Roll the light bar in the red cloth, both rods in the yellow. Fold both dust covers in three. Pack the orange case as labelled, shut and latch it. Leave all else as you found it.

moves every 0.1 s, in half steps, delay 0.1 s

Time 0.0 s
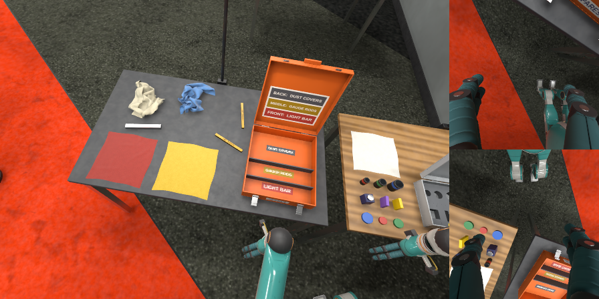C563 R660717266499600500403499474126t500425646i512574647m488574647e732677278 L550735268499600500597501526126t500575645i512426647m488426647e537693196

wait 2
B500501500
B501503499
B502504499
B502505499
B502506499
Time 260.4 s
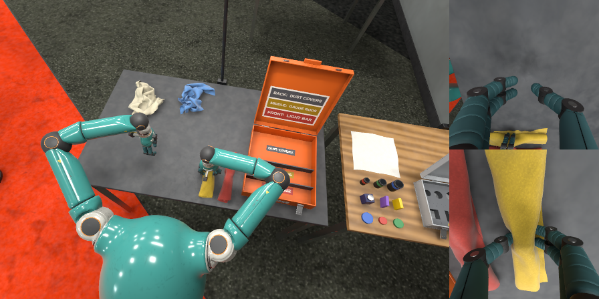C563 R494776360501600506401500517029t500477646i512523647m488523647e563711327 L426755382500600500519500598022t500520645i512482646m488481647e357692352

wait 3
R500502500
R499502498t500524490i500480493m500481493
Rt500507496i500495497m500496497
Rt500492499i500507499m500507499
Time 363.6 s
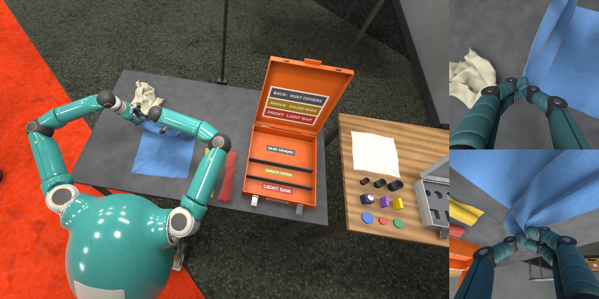C563 R460753413538586534433501574000t500493642i512512645m488508644e506701360 L407751419534591522517517403000t500501645i512498645m488494647e318712379

R493514469506500494500e496476493 L493514469507510503500e480496486
R493514469508500493500e493484497 L493514469507508503500
R494516471505500492500e494496501 L493516469508508502500
R494520475503500493500e493502504 L495522473507508500500
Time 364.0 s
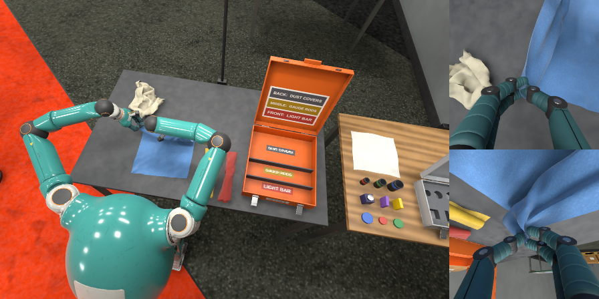C563 R459756407542582538432500574000t500493642i512512645m488508644e505698359 L405754413534591525511522403000t500501645i512498645m488494647e315712377

R494520475504500495500e489492502 L494524475505506501500
R495524477504502495500e490484499 L495526477505504501500
R494524478504500495500e487488501 L495528477507504500500
R495526480502500496500 L495530477505504501500
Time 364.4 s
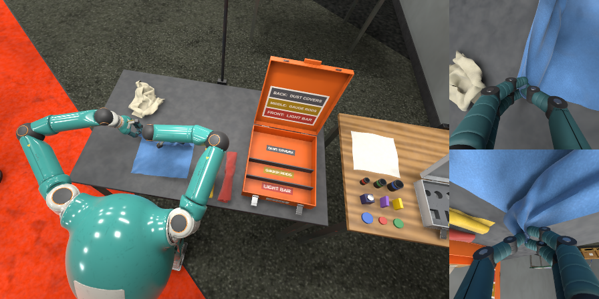C563 R458760402545580540433500574000t500493642i512512645m488508644e503697360 L404759408535590528507527404000t500501645i512498646m488494647e312713374

R497524479504500495500 L495528477505504501500
R497526479504500495500 L495528477505504501500
R495524480504500495500 L495526480505504501500
R497514488 L497516488505502501500
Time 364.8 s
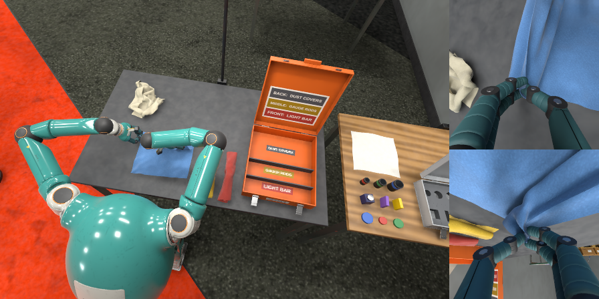C563 R457766397547577543433500574000t500493642i512512645m488508644e501698361 L403765403535589530504531405000t500501645i512498646m488494647e309715373

hold
hold
hold
hold
R503488510498508508500 L502486511497498499500
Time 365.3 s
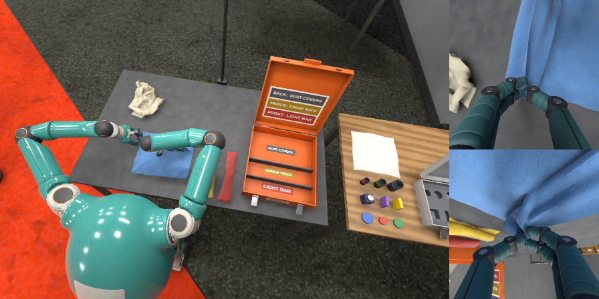C563 R457767396548576543433501574000t500493642i512512645m488508644e500699362 L403767402535588532503533406000t500501645i512498646m488494647e308716373

R506476517499514517500 L505470523492496498500
R506472522496518521500 L507464526490494499500
R506472522495518519500 L507466526492494498500
R505472523497518518500 L506468529492496498500
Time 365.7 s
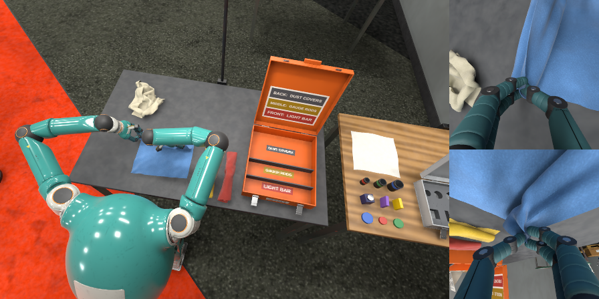C563 R458763399544581538440495580000t500493642i512512645m488508644e503698360 L404762405534589529506528404000t500501645i512498646m488494647e310714374

R504474526498518520500 L506470529492496498500
R506478529499522517500i500483492m500484492 L507474531493494500500
R508480533500524516500t500518489 L507478535495494499500
R507484535501526513500 L507482538496496500500
